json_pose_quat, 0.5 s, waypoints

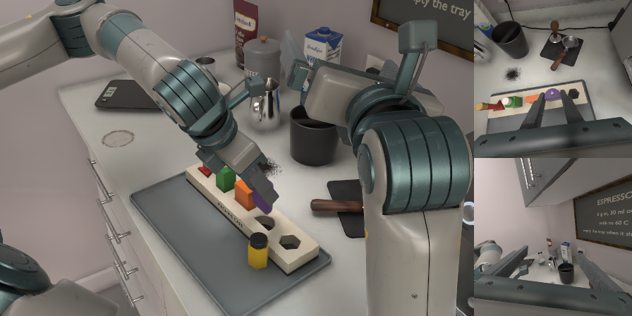R 527 -366 387, 76 65 -7, 61 -74 -29, 128. L 524 -252 116, 48 -14 -87, -28 -96 0, 39. Camera 17 -610 619, 63 52 -58, 62 -78 -1
{"right": {"position": [0.527, -0.366, 0.387], "rotation": [0.329, -0.716, -0.149, -0.597], "gripper": 0.128}, "left": {"position": [0.524, -0.252, 0.116], "rotation": [0.037, 0.956, -0.139, 0.255], "gripper": 0.039}}

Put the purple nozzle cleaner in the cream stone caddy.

{"right": {"position": [0.527, -0.365, 0.387]}, "left": {"position": [0.526, -0.255, 0.092], "rotation": [0.038, 0.957, -0.129, 0.256], "gripper": 0.000}}
